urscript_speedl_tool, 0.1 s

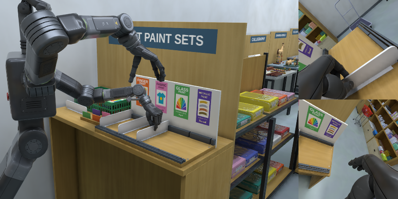R -11 208 1071, 0 100 0, 91 0 41, 96, tips 15 -12 123, 21 106 124, 4 106 125, -13 107 122, -28 104 102. L 35 550 1440, 9 99 -7, -73 11 67, 0, tips 16 -44 122, 16 -55 125, 7 -45 64, -10 -43 57, -22 -41 52. Base. Camera 613, 0 26 97, 100 -2 0

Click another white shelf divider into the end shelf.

speedl(in_tool([0.003, -0.005, -0.002, 0.00, 0.00, 0.00]), a=5) # right
rq_move(0) # right
set_thumb([0.000, 0.000, 0.000]) # right
set_index([0.000, 0.000, 0.000]) # right
set_middle([0.000, 0.000, 0.000]) # right
set_ring([0.000, 0.000, 0.000]) # right
set_little([0.000, 0.000, 0.000]) # right
speedl(in_tool([0.000, 0.007, 0.031, 0.00, 0.00, 0.00]), a=5) # left
rq_move(255) # left
set_thumb([-0.005, 0.008, 0.020]) # left
set_index([0.007, 0.009, -0.015]) # left
set_middle([0.000, 0.000, 0.000]) # left
set_ring([0.000, 0.000, 0.000]) # left
set_little([0.000, 0.000, 0.000]) # left
set_base([0.000, 0.000, 0.00])
